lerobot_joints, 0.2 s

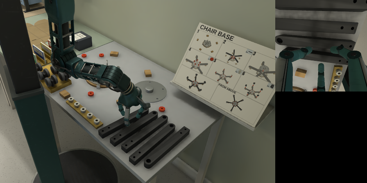R joints 63 -14 117 32 -78 128, 246 -204 857, 0 0 -100, -98 18 0, 57, tips 0 -36 152, 32 18 152, -32 19 152. Torso joints 767. Base. Camera -146 -925 1640, 40 68 -61, 87 -48 4
{"j1.pos": 63.4, "j2.pos": -14.2, "j3.pos": 117.4, "j4.pos": 31.8, "j5.pos": -78.1, "j6.pos": 127.5, "grip.pos": 39, "thumb_x.pos": 0.0, "thumb_y.pos": -36.4, "thumb_z.pos": 152.0, "index_x.pos": 32.0, "index_y.pos": 18.5, "index_z.pos": 152.2, "middle_x.pos": -32.1, "middle_y.pos": 18.5, "middle_z.pos": 152.1, "t1.pos": 766.6, "forward.pos": 0.0, "left.pos": 0.0, "turn_left.pos": 0.0}

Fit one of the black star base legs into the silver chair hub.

{"j1.pos": 62.0, "j2.pos": -18.0, "j3.pos": 119.4, "j4.pos": 28.6, "j5.pos": -72.5, "j6.pos": 133.5, "grip.pos": 39, "thumb_x.pos": 0.0, "thumb_y.pos": -36.5, "thumb_z.pos": 152.0, "index_x.pos": 32.2, "index_y.pos": 18.3, "index_z.pos": 152.1, "middle_x.pos": -32.2, "middle_y.pos": 18.5, "middle_z.pos": 152.1, "t1.pos": 766.6, "forward.pos": 0.0, "left.pos": 0.0, "turn_left.pos": 0.0}
